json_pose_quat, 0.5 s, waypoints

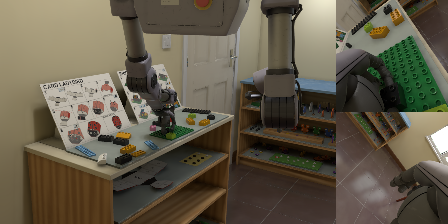R 377 -259 970, 3 -31 -95, 96 -24 11, 96, tips 15 -12 123, 26 105 124, 5 106 125, -16 106 122, -40 102 103. L 557 268 818, 2 -1 -100, -100 8 -2, 16, tips 14 -25 107, 23 -66 109, 5 -45 63, -12 -43 55, -28 -40 51. Base. Camera -1030 -301 1361, 91 33 -25, 34 -94 1
{"right": {"position": [0.377, -0.259, 0.970], "rotation": [0.135, 0.783, 0.601, -0.086], "gripper": 0.096, "thumb": [0.015, -0.012, 0.123], "index": [0.026, 0.105, 0.124], "middle": [0.005, 0.106, 0.125], "ring": [-0.016, 0.106, 0.122], "little": [-0.040, 0.102, 0.103]}, "left": {"position": [0.557, 0.268, 0.818], "rotation": [0.004, -0.680, 0.733, -0.011], "gripper": 0.016, "thumb": [0.014, -0.025, 0.107], "index": [0.023, -0.066, 0.109], "middle": [0.005, -0.045, 0.063], "ring": [-0.012, -0.043, 0.055], "little": [-0.028, -0.040, 0.051]}, "base": [0.000, 0.000, 0.000]}

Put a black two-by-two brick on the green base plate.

{"right": {"position": [0.377, -0.259, 0.971]}, "left": {"position": [0.557, 0.267, 0.824], "rotation": [0.005, -0.680, 0.733, -0.010], "gripper": 0.021, "thumb": [0.014, -0.020, 0.108], "index": [0.023, -0.070, 0.109], "middle": [0.005, -0.044, 0.064], "ring": [-0.012, -0.042, 0.056], "little": [-0.027, -0.040, 0.051]}}
